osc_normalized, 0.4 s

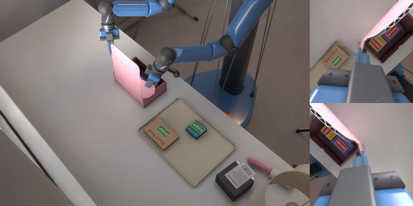R 587 -290 200, 31 31 -90, 82 -57 9, 2. L 592 -4 199, 30 -32 -90, -84 -54 -9, 2. Base. Camera 1125 766 1455, -32 -45 -84, -73 67 -8

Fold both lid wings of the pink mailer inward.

[-0.094, 0.043, -0.024, 0.061, -0.108, -0.423, 1.00, -0.099, -0.039, -0.024, -0.068, -0.112, 0.423, 1.00, 0.000, 0.000, 0.000]
